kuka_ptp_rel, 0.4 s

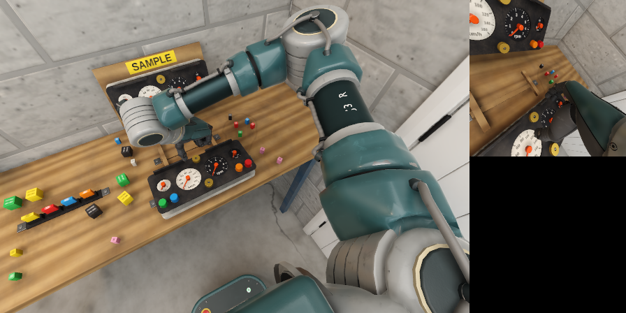R joints 97 26 -109 111 69 -104 145, 494 -84 115, -1 0 -100, 48 -88 0, 69, tips 15 5 125, 24 89 126, 6 90 125, -10 40 65, -22 39 57. Torso joints 726. Base. Camera 120 -33 586, 51 -24 -82, -43 -90 0

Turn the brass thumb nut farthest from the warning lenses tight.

PTP_REL {A1 8.27, A2 12.98, A3 -0.29, A4 9.70, A5 -5.95, A6 8.65, A7 -24.63}
GRIP(70.2)
SET_ring({ring_x 0.0, ring_y -0.4, ring_z 1.5})
SET_little({little_x 0.7, little_y -0.1, little_z 1.6})
SET_torso({t1 3.1})
